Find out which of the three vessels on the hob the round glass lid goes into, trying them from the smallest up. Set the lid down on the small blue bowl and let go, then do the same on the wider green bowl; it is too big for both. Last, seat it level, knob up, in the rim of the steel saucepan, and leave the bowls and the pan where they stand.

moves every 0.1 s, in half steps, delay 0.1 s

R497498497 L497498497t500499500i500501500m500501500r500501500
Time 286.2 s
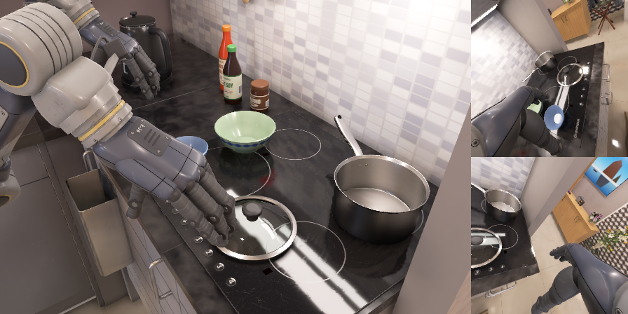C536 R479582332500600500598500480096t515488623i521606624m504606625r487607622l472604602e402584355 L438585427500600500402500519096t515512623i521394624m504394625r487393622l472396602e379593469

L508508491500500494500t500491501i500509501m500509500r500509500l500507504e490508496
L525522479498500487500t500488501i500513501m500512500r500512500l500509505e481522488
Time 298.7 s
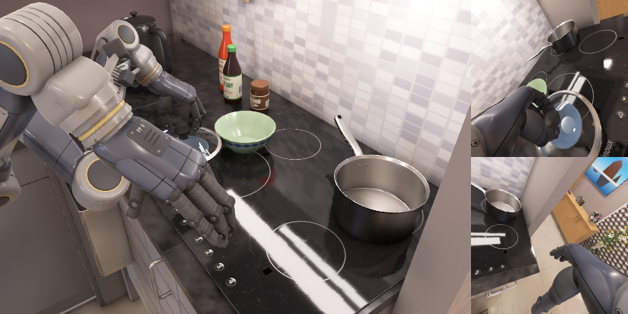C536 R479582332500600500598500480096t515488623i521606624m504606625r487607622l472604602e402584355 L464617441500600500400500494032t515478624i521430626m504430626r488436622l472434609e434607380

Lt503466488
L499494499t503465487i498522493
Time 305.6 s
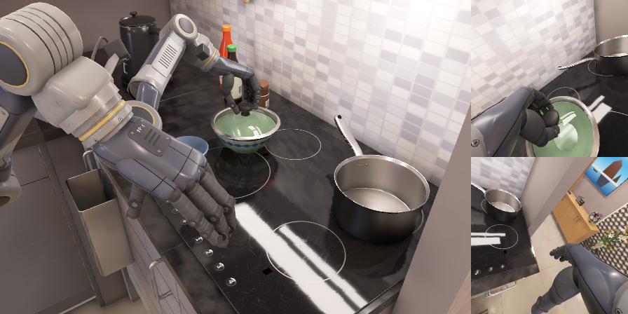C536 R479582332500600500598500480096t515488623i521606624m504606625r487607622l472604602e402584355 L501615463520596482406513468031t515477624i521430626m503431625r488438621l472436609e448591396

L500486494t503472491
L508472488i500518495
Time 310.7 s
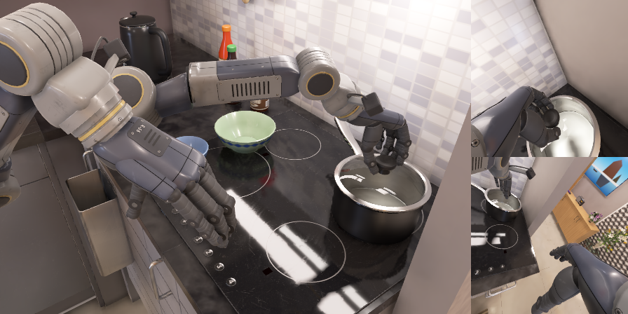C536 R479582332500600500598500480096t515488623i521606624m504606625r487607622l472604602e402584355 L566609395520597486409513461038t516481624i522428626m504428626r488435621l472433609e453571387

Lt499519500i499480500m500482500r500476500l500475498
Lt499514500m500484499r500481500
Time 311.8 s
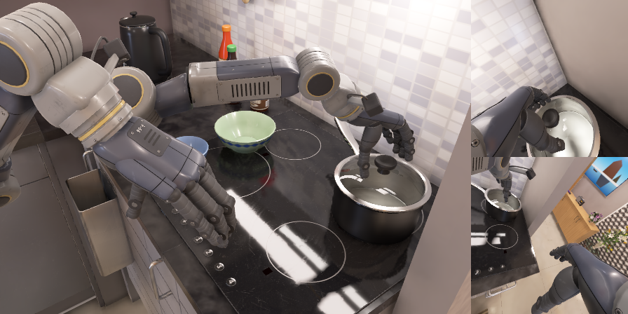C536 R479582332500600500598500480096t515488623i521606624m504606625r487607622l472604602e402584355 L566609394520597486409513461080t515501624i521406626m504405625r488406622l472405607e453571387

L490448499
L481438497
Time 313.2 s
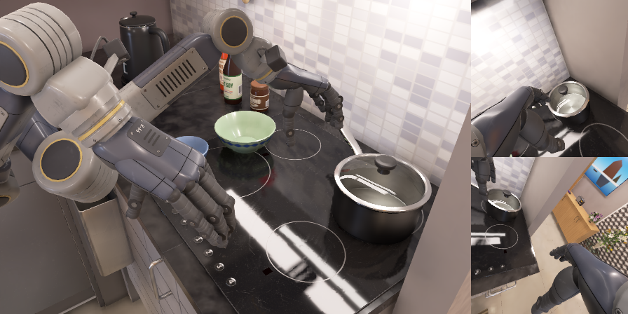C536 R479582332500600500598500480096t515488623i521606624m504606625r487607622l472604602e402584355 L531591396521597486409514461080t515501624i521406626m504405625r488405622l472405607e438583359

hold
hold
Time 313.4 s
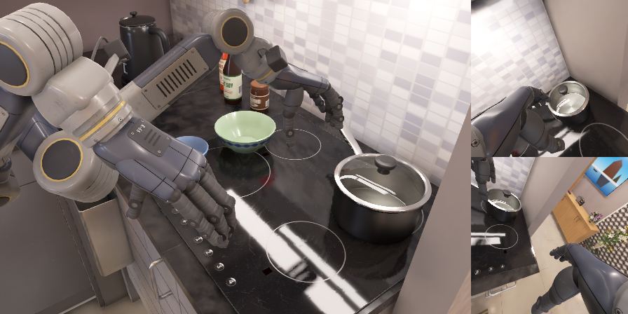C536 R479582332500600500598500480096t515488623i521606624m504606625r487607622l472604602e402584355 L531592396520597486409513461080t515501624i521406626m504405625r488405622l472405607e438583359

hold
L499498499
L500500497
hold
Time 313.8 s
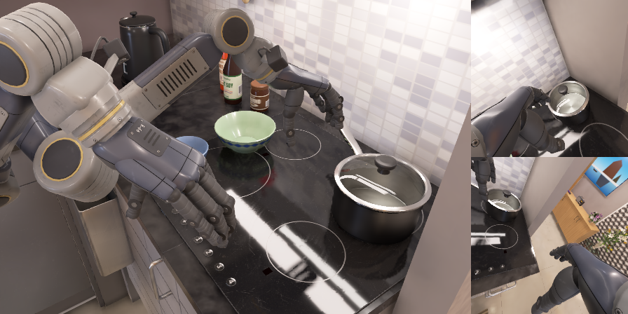C536 R479582332500600500598500480096t515488623i521606624m504606625r487607622l472604602e402584355 L531592396520597486409513461080t515501624i521406626m504405625r488405622l472405607e438583359

hold
hold
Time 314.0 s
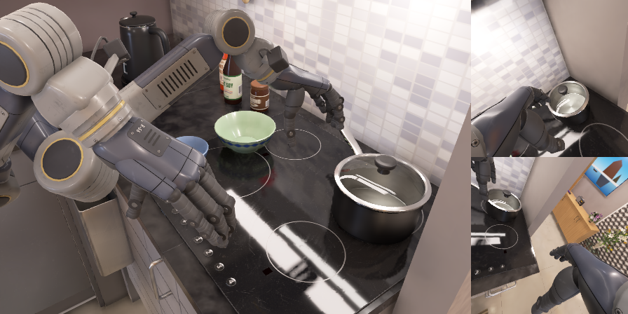C536 R479582332500600500598500480096t515488623i521606624m504606625r487607622l472604602e402584355 L531592396520597486409513461080t515501624i521406626m504405625r488405622l472405607e438583359

hold
hold
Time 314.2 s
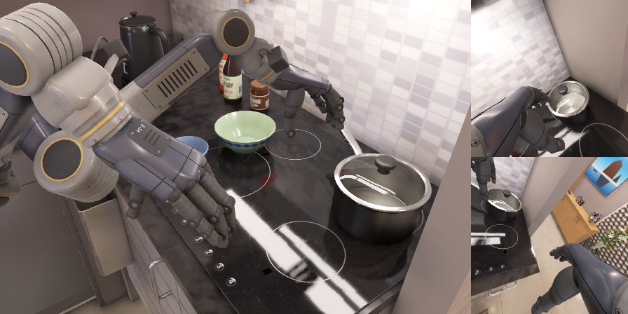C536 R479582332500600500598500480096t515488623i521606624m504606625r487607622l472604602e402584355 L531592396520597486409513461080t515501624i521406626m504405625r488405622l472405607e438583359

hold
hold
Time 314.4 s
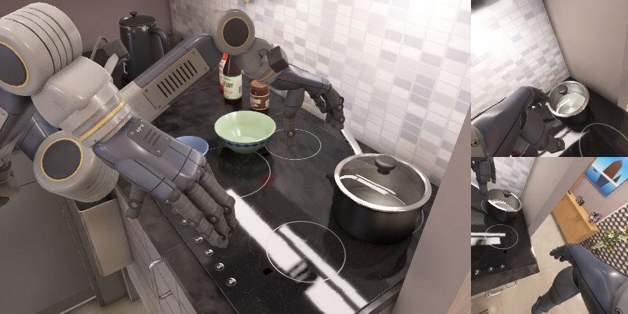C536 R479582332500600500598500480096t515488623i521606624m504606625r487607622l472604602e402584355 L531592396520597486409513461080t515501624i521406626m504405625r488405622l472405607e438583359

hold
hold
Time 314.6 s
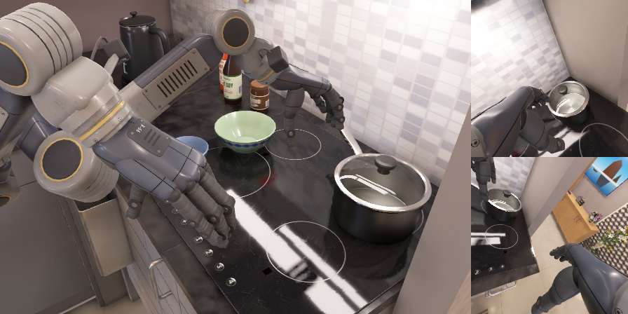C536 R479582332500600500598500480096t515488623i521606624m504606625r487607622l472604602e402584355 L531592396520597486409513461080t515501624i521406626m504405625r488405622l472405607e438583359

done
